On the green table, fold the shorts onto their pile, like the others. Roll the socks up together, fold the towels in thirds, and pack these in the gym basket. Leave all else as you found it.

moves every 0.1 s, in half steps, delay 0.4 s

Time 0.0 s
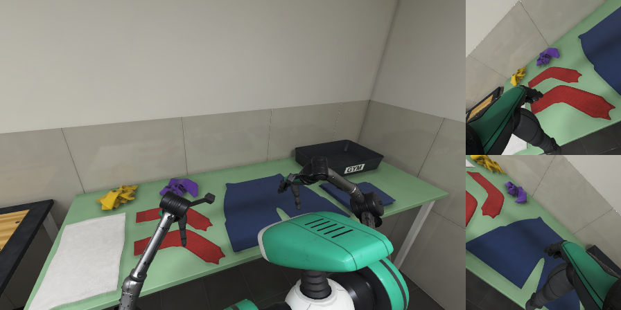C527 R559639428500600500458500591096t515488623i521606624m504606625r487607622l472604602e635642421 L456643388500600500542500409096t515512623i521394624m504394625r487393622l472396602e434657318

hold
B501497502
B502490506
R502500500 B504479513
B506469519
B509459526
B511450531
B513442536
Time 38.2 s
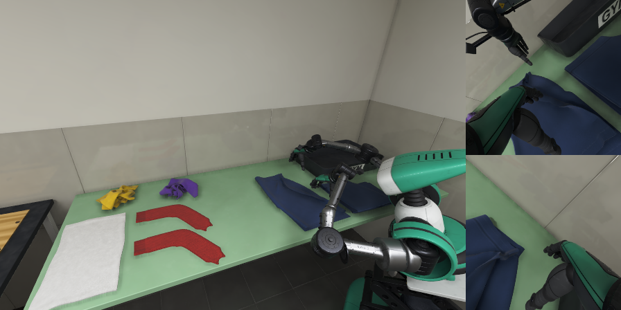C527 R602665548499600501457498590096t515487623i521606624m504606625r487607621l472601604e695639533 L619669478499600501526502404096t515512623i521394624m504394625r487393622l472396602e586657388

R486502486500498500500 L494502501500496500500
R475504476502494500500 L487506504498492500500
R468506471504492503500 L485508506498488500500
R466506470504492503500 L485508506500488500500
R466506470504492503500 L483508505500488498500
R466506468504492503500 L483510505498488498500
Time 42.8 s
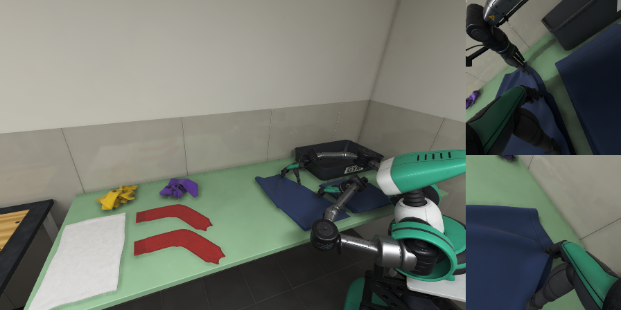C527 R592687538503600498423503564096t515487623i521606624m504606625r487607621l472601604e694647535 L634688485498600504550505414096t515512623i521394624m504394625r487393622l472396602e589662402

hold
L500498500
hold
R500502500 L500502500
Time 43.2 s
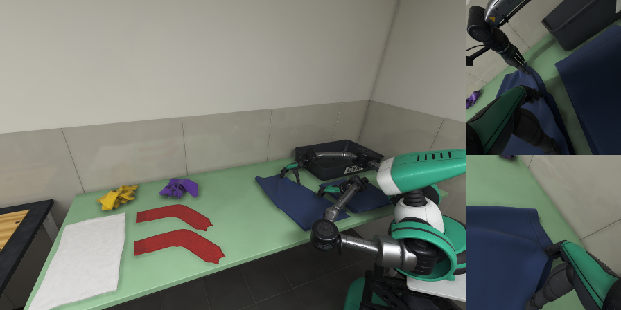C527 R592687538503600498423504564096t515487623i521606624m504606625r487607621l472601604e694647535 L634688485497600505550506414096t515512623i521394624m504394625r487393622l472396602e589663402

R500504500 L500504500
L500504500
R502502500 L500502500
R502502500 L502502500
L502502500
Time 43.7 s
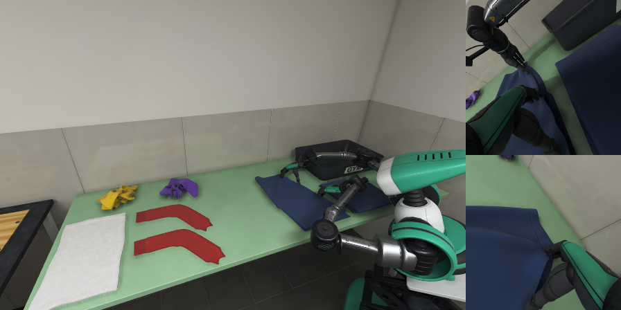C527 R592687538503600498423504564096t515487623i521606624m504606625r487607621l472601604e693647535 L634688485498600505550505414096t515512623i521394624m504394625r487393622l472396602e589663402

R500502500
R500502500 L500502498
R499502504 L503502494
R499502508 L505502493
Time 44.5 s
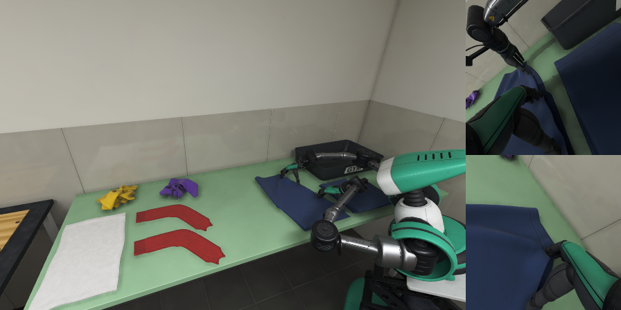C527 R592688538503600498423503564096t515487623i521606624m504606625r487607621l472601604e694647535 L634689485498600505550505414096t515512623i521394624m504394625r487393622l472396602e589663402

R498500512m500501500 L507500491
R498500512 L507502491
R498502512 L508502489t501500500
R498502514 L508502489
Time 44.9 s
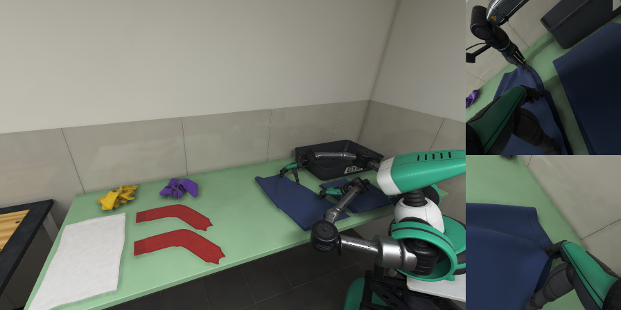C527 R591688541503600498423504564096t515487623i521606624m504606625r487607621l472601604e693647535 L636690483498600505550505414096t515512623i521394624m504394625r487393622l472396602e589664401

R500502512m499501499 L507502491
R500500512 L507502491t501502499
Lt501503499
R499500504
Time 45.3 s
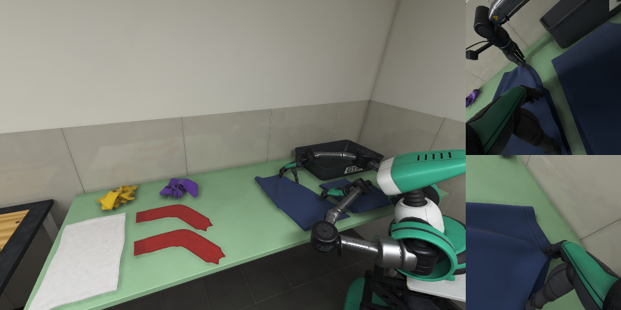C527 R591689543503600498423503564096t515487623i521606624m504606625r487607621l472601604e693648535 L637690481498600505550505414096t515511623i521394624m504394625r487393622l472396602e589664401

Lt500503499
Rm499501501
Lt500502499
hold
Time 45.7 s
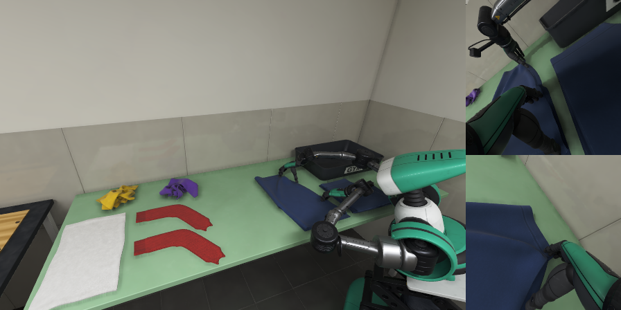C527 R591689545503600498423503564096t515487623i521606624m504606625r487607621l472601604e693648535 L638690479498600504550505414096t515511623i521394624m504394625r487393622l472396602e589664401

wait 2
Rm501500500 Lt501500500
Lt501499500
Lt501498500
Lt501497501
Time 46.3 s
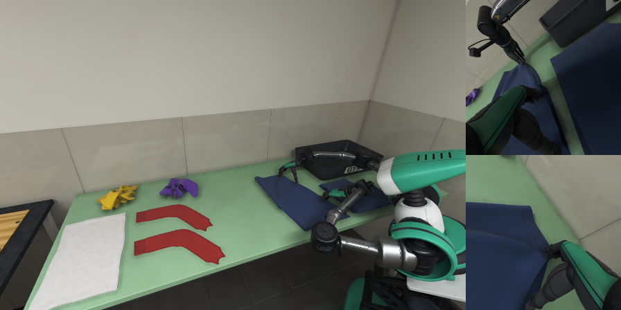C527 R591689545503600498423503564096t515487623i521606624m504607625r487607621l472601604e693648535 L638690479498600504550505414096t515512622i521394624m504394625r487393622l472396602e589664401

Lt500496501
Lt500495502
Lt500497501
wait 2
Rm500499499
Ri501501500
hold
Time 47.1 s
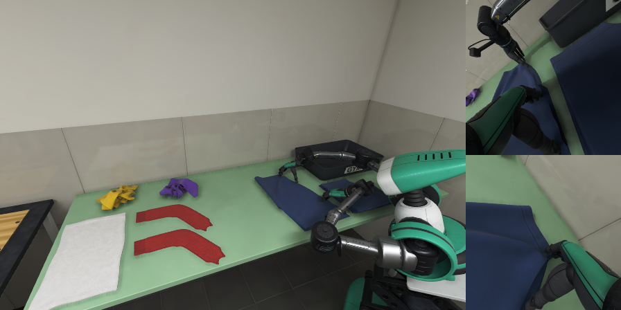C527 R591689545503600498423503564096t515487623i521606624m504607625r487607621l472601604e693648535 L638690479498600504550505414096t516509623i521394624m504394625r487393622l472396602e589664401

Ri500501500
Rm499500501
hold
hold
hold
hold
hold
hold
hold
Rm501500500
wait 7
Rm499500500
hold
hold
Ri500502499
hold
hold
hold
hold
hold
Ri500504498
Rm501500500
hold
Ri500505498
hold
hold
hold
hold
R500482500m499500500 L500484500
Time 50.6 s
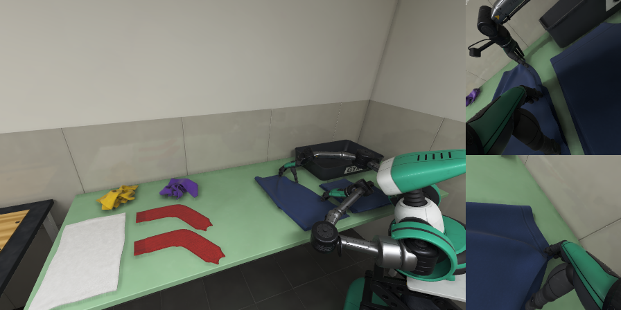C527 R591689545503600498423503564096t515487623i521605624m504606625r487607621l472601604e693648535 L638690479498600504550505414096t516509623i521394624m504394625r487393622l472396602e589664401

R500460500m499500501 L498466500
R502438498i500501500 L484446496t499500500
R507430497502500502500i500499500 L469440489t499503500
R509438495504500503500i500499500m500500499 L442450483500496500500
R509454495505500505500 L422466478500494500500t500502500
R509464493505500505500 L411474476500494500500t500501500
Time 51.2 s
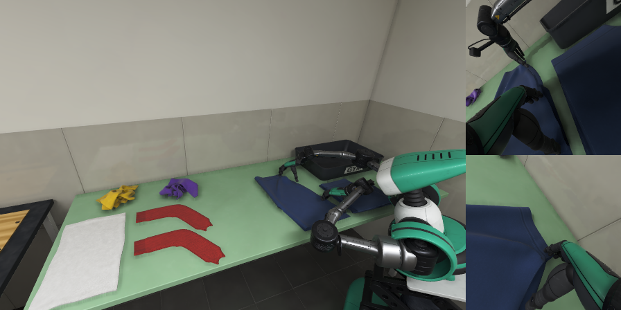C527 R591685546503600498423504564096t515488623i521606624m504607625r487607621l472601604e693647534 L638687479498600504550505414096t516508623i521394624m504394625r487393622l472396602e589663401

R511466494505500505500 L409476476500494500500e487496429
R513464494503500505500 L409476476500494502500
R513464494503500507500 L411474476500494502500
R513466494505500507500 L411474474500496500500
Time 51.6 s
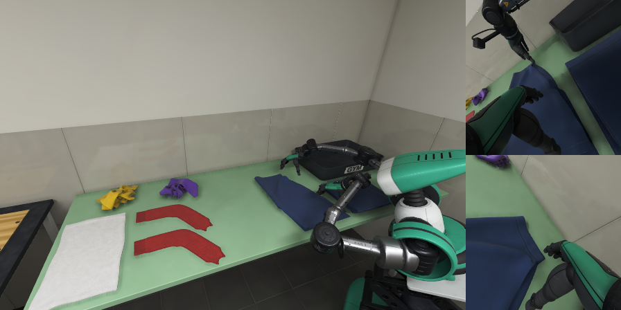C527 R592673545501600500423501564096t515488623i521605624m504606625r487607621l472602604e694642534 L628677476497600504552505415096t515512623i521394624m504394625r487393622l472396602e587660394

R511466494505500505500 L411474474502494500500
R511462494503500505500 L411474474502492502500
R511458494503500505500 L411474474502488502500
R513456494503500505500 L411472472502486502500
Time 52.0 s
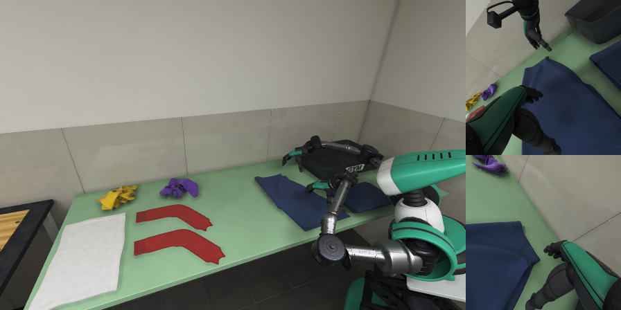C527 R594666544497600503423496564096t515488623i521606624m504607625r487607621l472602604e697640535 L609673472497600504555505417096t515512623i521394624m504394625r487393622l472396602e585659381

R513456494504500503500 L413470472502486502500
R511456492504500503500 L413470472502486502500e502488472
R511456492504500503500 L413470472502484502500e503484478
R511456492503500505500 L414470470502484502500
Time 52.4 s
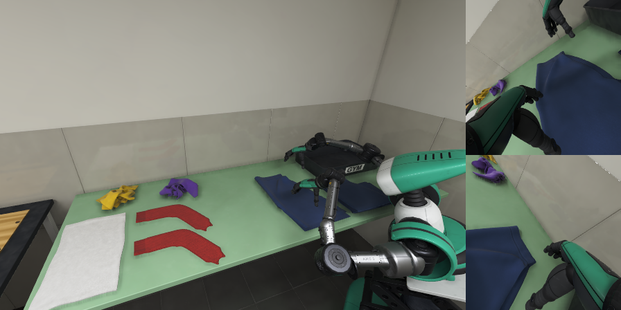C527 R596659543493600506424491564096t515488623i521606624m504607625r487607621l472602604e699638535 L591667467496600505560506420096t515512623i521394624m504394625r487393622l472396602e585659372

R511454494 L414468470502486502500
R511456494501500504500 L414472470502486502500
R509458493504500503500 L417472475502486502500
R509468493504500503500 L438478480500488502500
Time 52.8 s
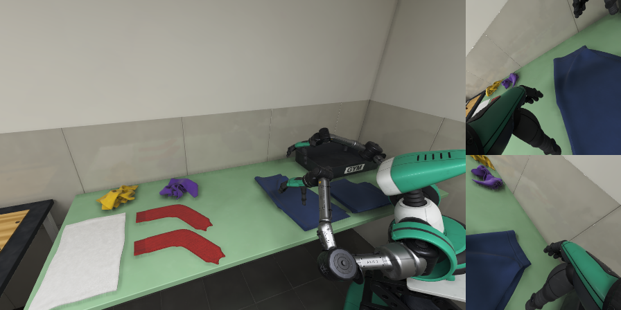C527 R598650541491599509424487564096t515488623i521606624m504607625r487607621l472602604e701635534 L573662461495600506567507427096t515512623i521394624m504394625r487393622l472396602e585657366

R507478497 L463486488
R504492499 L485494494500496500500
hold
hold
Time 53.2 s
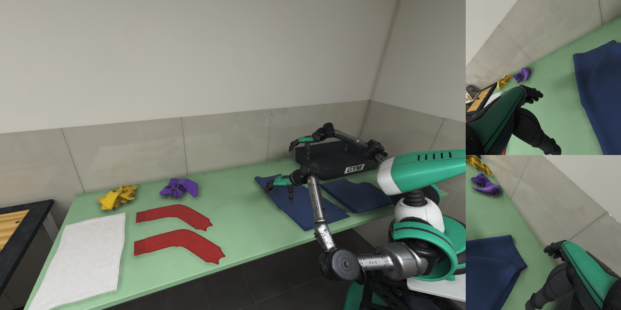C527 R600642540488599510424484564096t515488623i521606624m504607625r487607621l472602604e702632533 L555656456494600506574509434096t515512623i521394624m504394625r487393622l472396602e586655365

hold
hold
R500498500
hold
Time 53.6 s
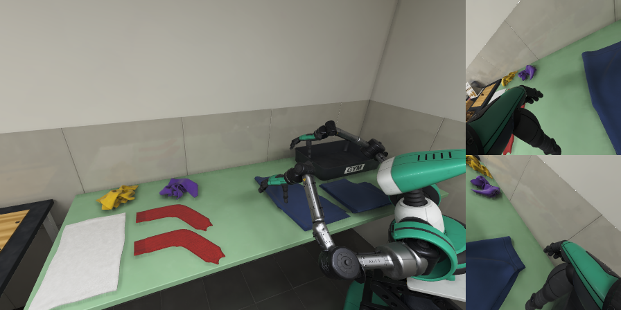C527 R601639540487599511425483563096t515488623i521606624m504607625r487607621l472602604e702631533 L550654454494600506577509436096t515512623i521394624m504394625r487393622l472396602e586655365

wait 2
B500501499
B498507494
B497515486
B495525477
B494533469
L498500498 B493541462
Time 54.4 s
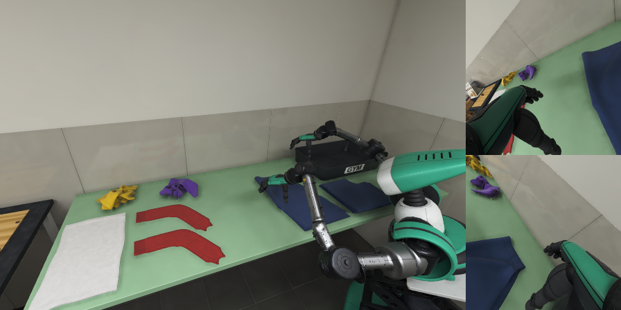C527 R601639540487599511425483564096t515488623i521606624m504607625r487607621l472602604e702631533 L550654454493600506577509436096t515512623i521394624m504394625r487393622l472396602e586655365

B492548456
B491554450
B491559445
B491563442
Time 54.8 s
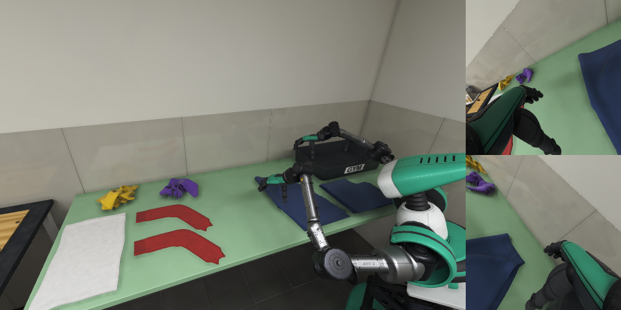C527 R607639537488599512429483569096t515488623i521606624m504607625r487607621l472602604e706631525 L550654456494600506572509431096t515512623i521394624m504394625r487393622l472396602e580655365

B490566440
B490567439
B490567439
B490566440
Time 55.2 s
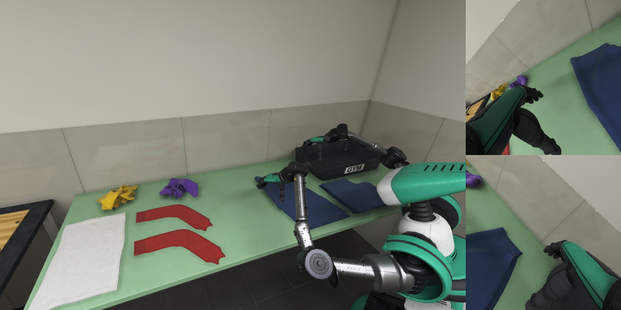C527 R616639531490599514440483578096t515488623i521606624m504607625r487607621l472602604e712631506 L548654459495600507561509421096t515512623i521394624m504394625r487393622l472396602e566655364

B490563442
B491559446
B491553451
B492547457
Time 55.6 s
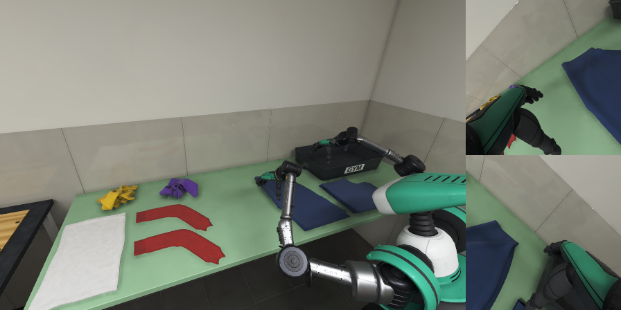C527 R626639522492599515454483587096t515488623i521606624m504607625r487607621l472602604e717631481 L547654462496600508547509412096t515512623i521394624m504394625r487393622l472396602e548654366

B493540463
B495532470
B496523479
B497514487
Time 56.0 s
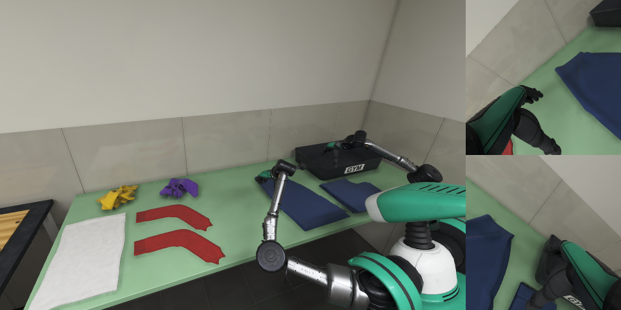C527 R634639513495599516467483593096t515488623i521606624m504607625r487607621l472602604e717631458 L546654465497600508534509406096t515512623i521394624m504394625r487393622l472396602e533655371

hold
hold
hold
hold
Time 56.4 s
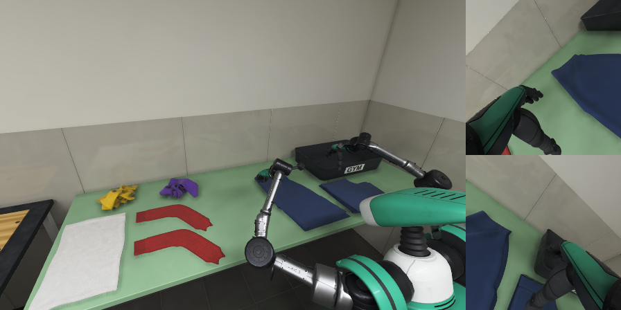C527 R637639508496599517475483595096t515488623i521606624m504607625r487607621l472602604e716631446 L546654467498600509526509404096t515512623i521394624m504394625r487393622l472396602e525655375

hold
hold
hold
hold
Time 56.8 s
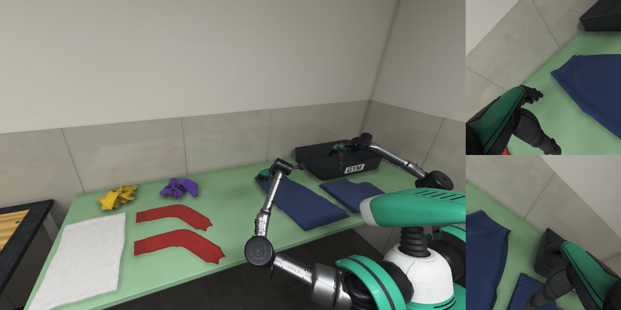C527 R638639508496599516475483595096t515488623i521606624m504607625r487607621l472602604e716631444 L547654468498600508526509404096t515512623i521394624m504394625r487393622l472396602e524655375

hold
R496500497499500504500
R488502496496500510500
R477506492491500517500
R465510489486502526500e497506504
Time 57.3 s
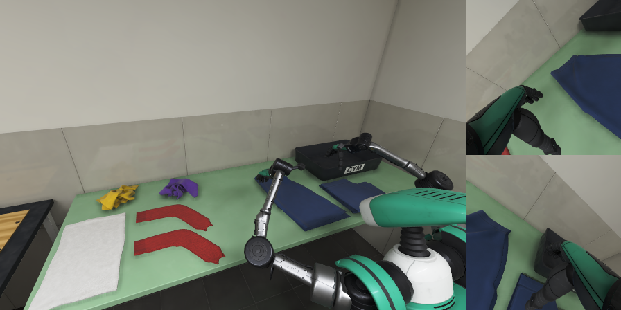C527 R638639508496599517475483595096t515488623i521606624m504607625r487607621l472602604e716631444 L547654468498600509526509404096t515512623i521394624m504394625r487393622l472396602e524655375

R456510483482502536500e504510503
R446508480477504545500e504510503
R439504474470504552500e501512504
R434498472461506559500e503518505
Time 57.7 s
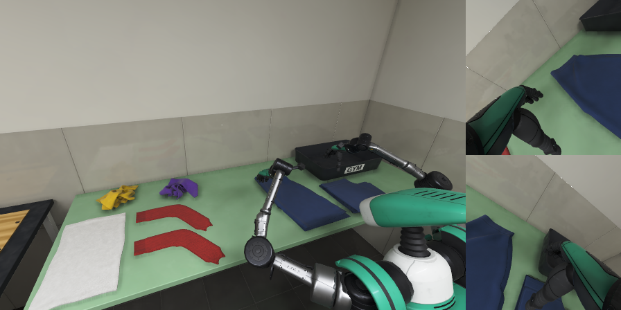C527 R634640507488598513477485596096t515488623i521606624m504607625r487607621l472602604e716632445 L547654468498600509526509404096t515512623i521394624m504394625r487393622l472396602e524655375

R432490467453510566500e507522505
R431480465442514572500e507526505
R433468463433516577500e507526505
R440456470423518581500e507528505
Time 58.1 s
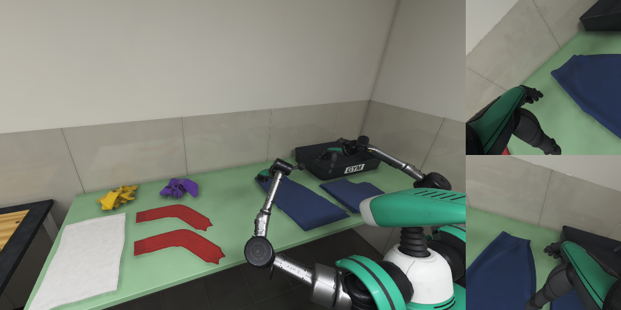C527 R621641502458590496483496598096t515488623i521606624m504607625r487607621l472602604e716634445 L547654468498600508526509404096t515512623i521394624m504394625r487393622l472396602e524655375

R451442478412520584500e507528505
R463432490400520584500e505530505
R479428507390520584500e505532505
R496426528382520585500e508532503
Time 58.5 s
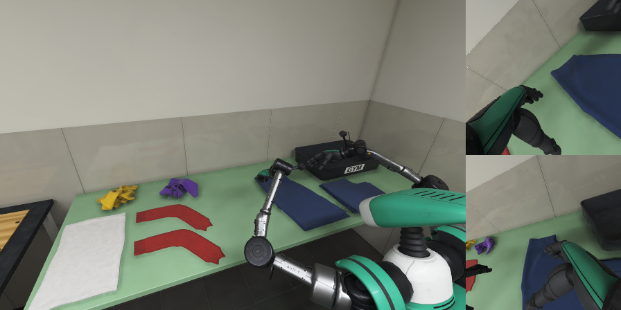C527 R606635494419551473486529595096t515488623i521606624m504607625r487607621l472602604e717638446 L547654468498600508526509404096t515512623i521394624m504394625r487393622l472396602e524655375

R513432545373520586500e508532503
R523442558365516586500e506534503
R523444558361508588500e499526504
R511450548359500587500
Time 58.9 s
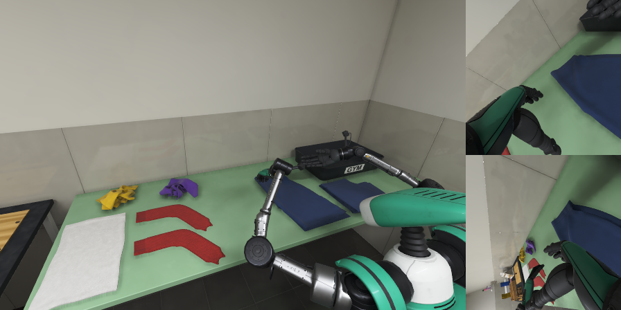C527 R598619493406477476467573560096t515488623i521606624m504607625r487607621l472602604e718644447 L547654468498600509526509404096t515512623i521394624m504394625r487393622l472396602e524654375

R494464538359494587500
R485484530357492585500
R482512526358490581500
R480538523359492577500e469496507
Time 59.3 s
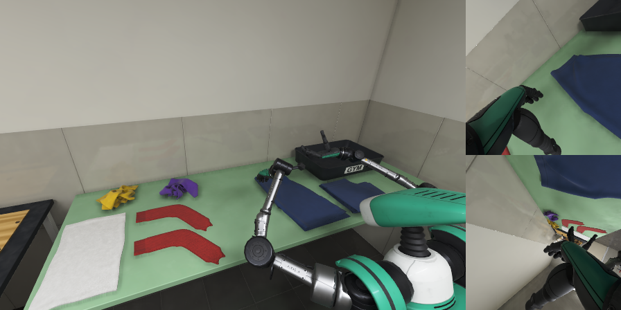C527 R603605506437430533424565494096t515488623i521606624m504607625r487607621l472602604e719650448 L547654468498600508526509404096t515512623i521394624m504394625r487393622l472396602e524654375

R474564514359494573500e469496507
R471580502362500568500e471494506
R472596488367506562500e471496506
R481594479376516554500e473492504
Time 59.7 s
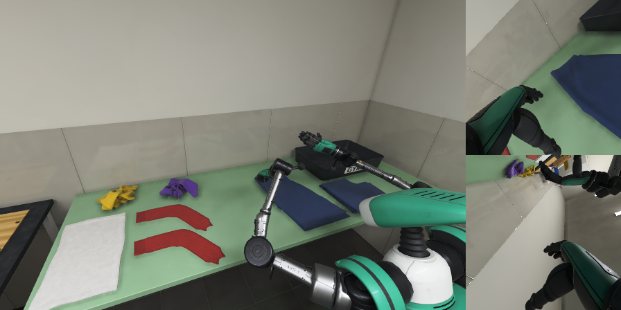C527 R602605515468467589409484461096t515488623i521606624m504607625r487607621l472602604e713650450 L547654467498600509526509404096t515512623i521394624m504394625r487393622l472396602e524655375

R506578485395528540500e477490503
R538552502416536521500e488488500
R561530511434538506500e492486499
R569522509446534496500e494486499
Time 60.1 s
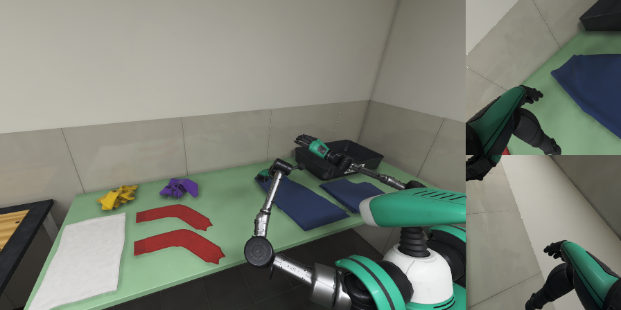C527 R596625515467541585433426509096t515488623i521606624m504607625r487607621l472602604e707649451 L546654468498600509526509404096t515512623i521394624m504394625r487393622l472396602e524655375

R565520496451530492500e494488499
R559518487455524491500
R552514480459518490500
R546512475463514488500
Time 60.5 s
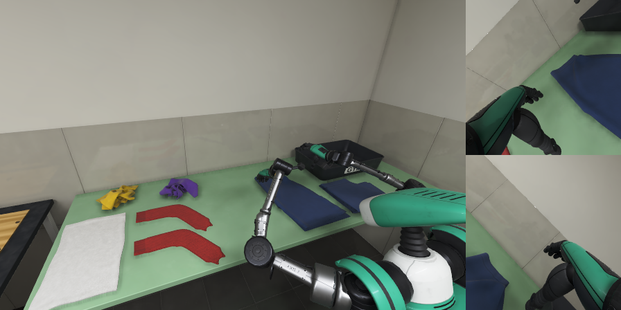C527 R605637515476578558453438563096t515488623i521606624m504607625r487607621l472602604e704647451 L547654468498600509526509404096t515512623i521394624m504394625r487393622l472396602e524654375

R538510474467510491500
R530508474473508492500
R524504477479506493500
R517502480483504493500
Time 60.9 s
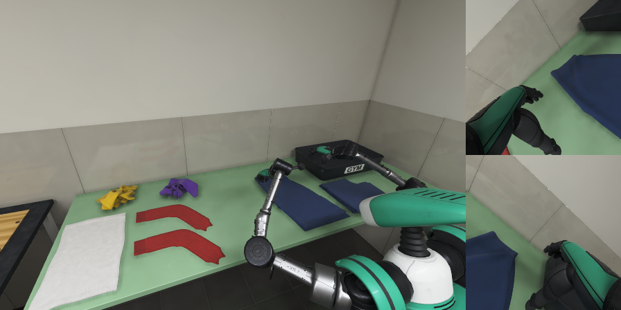C527 R617642511488593534462464585096t515488623i521606624m504607625r487607621l472602604e704645451 L547654468498600509526509404096t515512623i521394624m504394625r487393622l472396602e524655375

R512500488488502496500
hold
R502500498
hold
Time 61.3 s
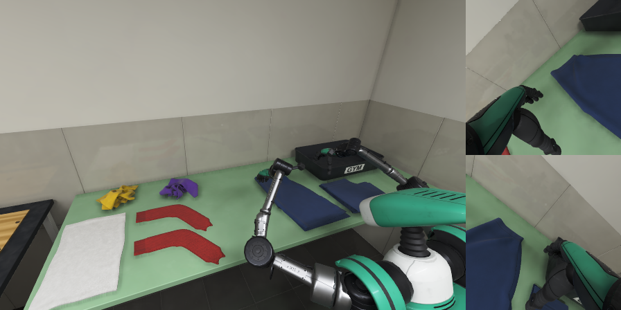C527 R623644505494598517465482592096t515488623i521606624m504607625r487607621l472602604e704643451 L547654468498600508526509404096t515512623i521394624m504394625r487393622l472396602e524655375

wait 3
R498498500
hold
hold
R500500498
hold
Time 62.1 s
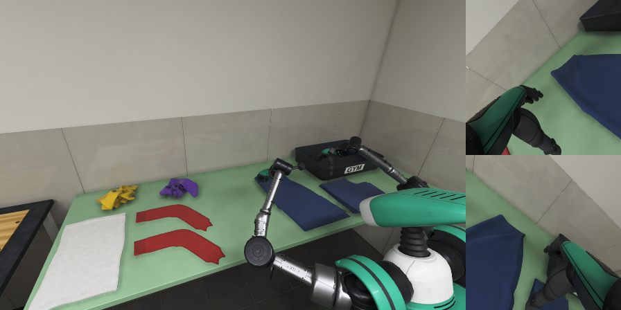C527 R624644504495599513466486593096t515488623i521606624m504607625r487607621l472602604e704642451 L547654468498600509526509404096t515512623i521394624m504394625r487393622l472396602e524655375

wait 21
R500502500t500501500i500499501m500499500r500499500l500501500 L502500500t500497501i500502501
R498514500498498502500t500506501i500489501m500493500r500493500l500494503 L511510508500500498500t500490502i500510502m500506500r500506500l500504502
R494532499494496501500t500511501i500484501m500488500r500488500l500490505 L525522520499500496500t500488501i500516501m500512500r500511500l500508504
R490552500491494503500t500515501i500487500m500487500r500488500l500492504 L541540535497500495500t500488500m500512500r500511500
R488568502490492502500t500506500i500496500m500494500r500495500l500497501 L552550544497502493500t500492500i500502500m500511500r500511500
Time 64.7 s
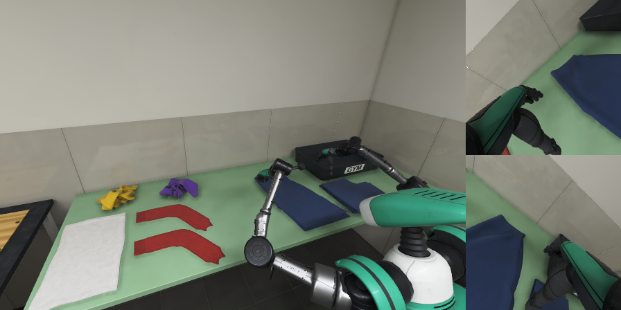C527 R624644504495599513466486593096t515488623i521606624m504607625r487607621l472602604e704642451 L547654468498600509526509404096t515512623i521394624m504394625r487393622l472396602e524655375

R486576502490492502500t500505500i500498500m500494500r500495500l500498501 L557554547499502494500t500496500i500502500m500505500r500504500l501506503
R486578500490492502500t500504500i500497500m500499500r500496500 L557554547499502492500i500501500m500499500r500504500
R486578500489492504500t500512500i500493500m500497500 L556558545499500492500t500492500i500505500m500499500
R488580500489492504500t500503500i500499500 L552562542497500491500t500499500i500501500m500502500r500501500l499500500
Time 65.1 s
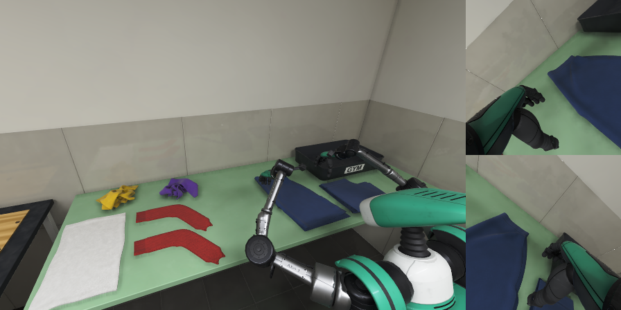C527 R622650504494599510463489592078t515499624i521590625m504595625r487595621l472593608e704646451 L551658471500600507526507404077t515499625i521410626m504405625r488404622l472403606e526656378

R488584500493494503500t500498500i500502500 L540566532t500494500i500503500r500501500l500501500e515522519
R490584498i500504500 L525568522t500504500i500499500
R494566497 L513554510
R498540498 L508532503l500501501
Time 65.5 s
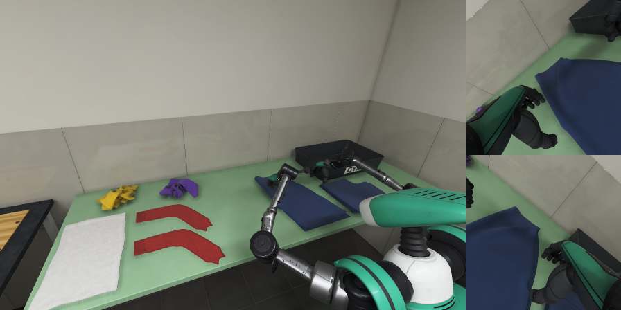C527 R619666504492600502458495591066t515507624i521586625m504591625r487590621l472591609e705654452 L563670481506600506525504403069t515494625i521411626m504408625r488410622l473408608e531661386

R500516498 L502512500l500502501
L500504500l500501500
R500500500 Ll500499500
hold
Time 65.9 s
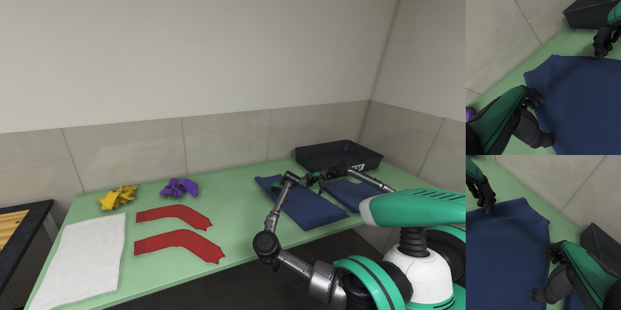C527 R617682504491600499456497590068t515506624i521589625m504589625r487590621l472591609e707662452 L569683486508600505525503403067t515494625i521412626m504411625r488411622l473409608e534665389

hold
R500502500 L500502498
R500510500 L502510498
R500518500 L502518500
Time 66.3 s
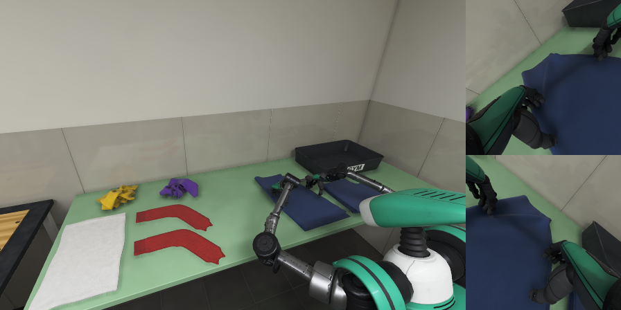C527 R617684504491600499456497590068t515505624i521589625m504589625r487590621l472591609e708663451 L569685486508600505525503403069t515495625i521412626m504411625r488411622l473410609e534666389

R500522500 L502520500
R500518500 L502516500
R500512500 L502512500
R500508500 L502508500r500501500l500502500
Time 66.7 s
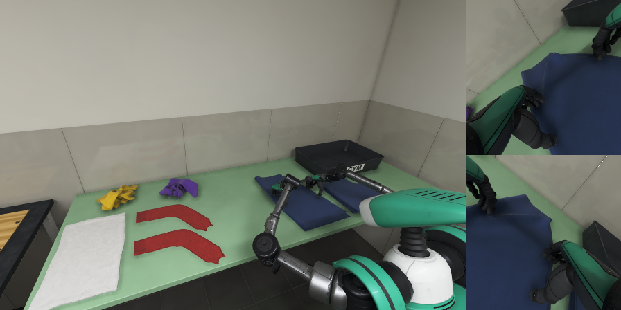C527 R617686504491600499456497590068t515505624i521589625m504589625r487590621l472591609e708664451 L570686486508600505525503403069t515495625i521412626m504411625r488411622l473409609e534667388

R500508500 L500508500t500494500i500502500m500502500r500505500l500505501
R500508498 L500508500t501488500i500505500m500503500
R500510498 L500508500t501487500i500506500m500504500
L500510500t500491500i500505500m500504500r500504500l500503500
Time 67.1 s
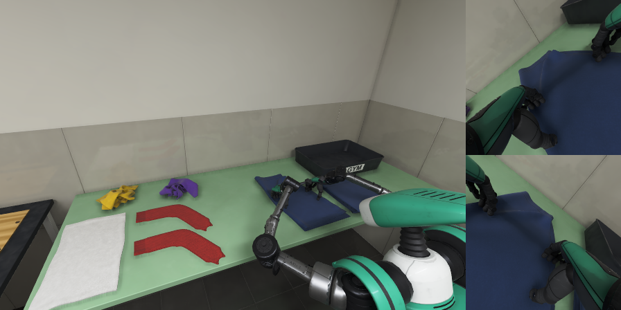C527 R617689504491600499456497590069t515505624i521589625m504589625r487590621l472591609e708665451 L570689486508600505525503403069t515495625i521412626m504411625r488411622l473409609e534668388

Rm501499501 Lt500495499i500504499m500505499r500506500l500505500
Rt499499500 Lt500497499m500505499r500507500l500506500
Lt500498500m500504500r500507500l500505500
L500508502i500501500m500503500l500504500
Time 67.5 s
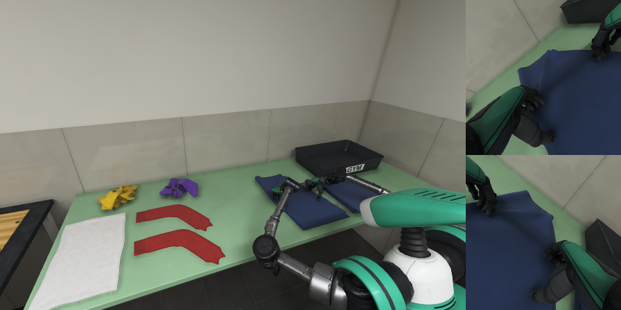C527 R617690504490600499456497590068t515506624i521589625m504589625r487590621l472591609e708666451 L570690486508600505525503403056t515487625i521417626m504414626r488415622l473414610e534669388

Rt499498500m500499500 Lt500498500
Lt500499500r500503499
Rm500498500
Lr500503500l500501500
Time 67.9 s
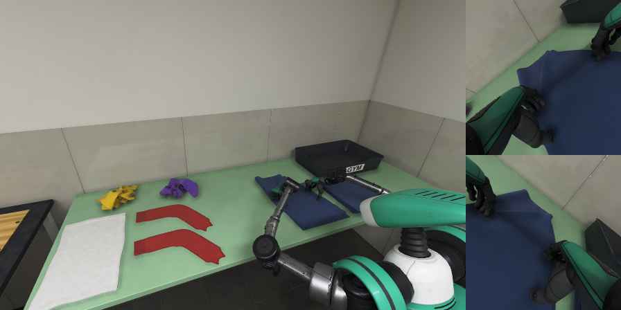C527 R617690504491600499456497590068t515506624i521589625m504589626r487590621l472591609e708666451 L570690486508600505525503403052t515486624i521420625m504419625r488421622l473421610e534669388

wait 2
Rt499502500i500497500m500497500r500497500l500498501 Lt500497500i500501500m500502500
Rt500505500i500494500m500495500r500495500l500495501 Lt501486499i500506500m500505500
Rr500495500 Lt502473495i500513499m500508499
Rt500505500i500495500m500495500r500495500l500496500 Lt503462489i500519497m500511498r500503500l500502500
R500510502t500505500i500495500m500495500r500495500l500497499 Lt502469489i500518496m500513498r500506500l500506500
Rt500506500i500495500m500495500r500495500l500497499 L500508500500500500500t502481492i499514496m500512498r500508500l500508500
